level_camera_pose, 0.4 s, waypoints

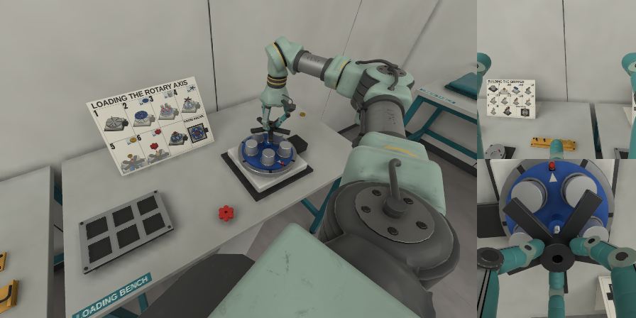R 118 461 624, 0 100 -1, -100 0 6, 31, tips 0 -23 147, 22 12 147, -20 12 146. L -556 39 -54, -64 7 76, 67 -42 61, 142, tips 0 82 147, 71 -41 147, -71 -41 147. Base. Head -46 46. Camera 674, 0 72 69, 100 0 0
R530615406500600499400500506031t500500500i500500500m500500500 L361510236436507576567458561142t500500500i500500500m500500500 B500500500 E500500

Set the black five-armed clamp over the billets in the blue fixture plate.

R530617406500600499400500506017t500517492i479487489m518488490 L361510236436507576567457561142 E501500
